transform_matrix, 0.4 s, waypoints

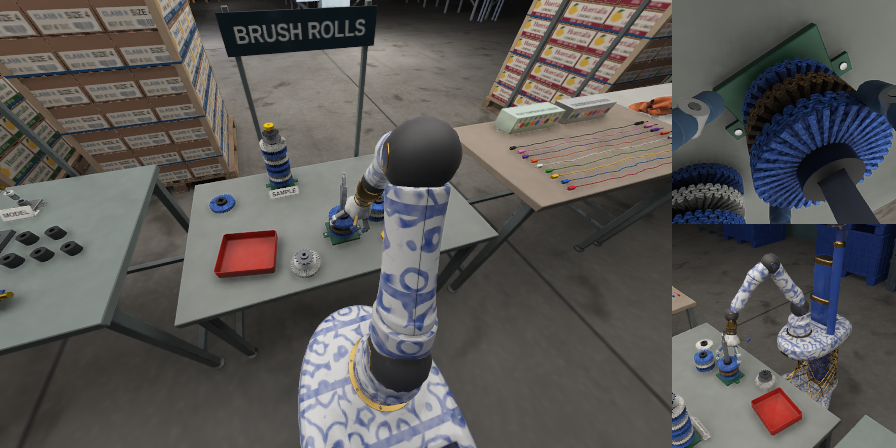R 518 -75 88, 27 16 -95, 82 48 32, 105, tips 0 -54 148, 57 29 147, -57 29 147. Base. Head -17 50. Camera 14 129 723, 61 -19 -77, -29 -96 0
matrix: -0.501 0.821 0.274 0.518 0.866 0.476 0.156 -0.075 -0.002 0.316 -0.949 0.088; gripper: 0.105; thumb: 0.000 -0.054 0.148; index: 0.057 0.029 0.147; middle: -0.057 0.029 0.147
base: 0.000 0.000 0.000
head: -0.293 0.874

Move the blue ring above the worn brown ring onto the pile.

matrix: -0.501 0.801 0.328 0.522 0.865 0.466 0.185 -0.072 -0.004 0.376 -0.926 0.123; gripper: 0.088; index: 0.036 0.021 0.147; middle: -0.036 0.021 0.147
head: -0.291 0.873
